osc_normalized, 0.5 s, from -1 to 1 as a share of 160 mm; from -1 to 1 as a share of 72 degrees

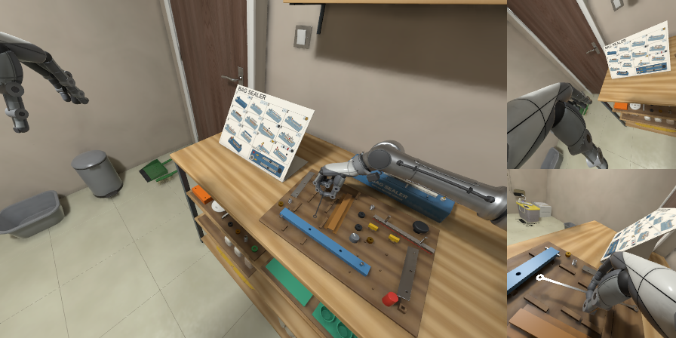R 629 -212 49, -16 16 -97, 56 83 4, 0, tips 18 43 123, 20 57 124, 7 47 73, -11 45 65. L 473 399 414, 0 0 -100, -100 0 0, 104, tips 9 10 133, 25 -112 135, 6 -113 135, -11 -113 131. Base. Camera 139 6 570, 76 5 -65, 6 -100 0

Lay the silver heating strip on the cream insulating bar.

[0.076, -0.412, 0.218, 0.004, -0.003, -0.319, 1.00, 0.000, 0.000, 0.000, 0.000, 0.000, 0.000, 0.000, 0.000, 0.000, 0.000, 0.000, 0.000, 0.000, 0.000, 0.000, 0.000, 0.000, 0.000, -1.00, 0.000, 0.000, 0.000, 0.000, 0.000, 0.000, 0.000, 0.000, 0.000, 0.000, 0.000, 0.000, 0.000, 0.000, 0.000]
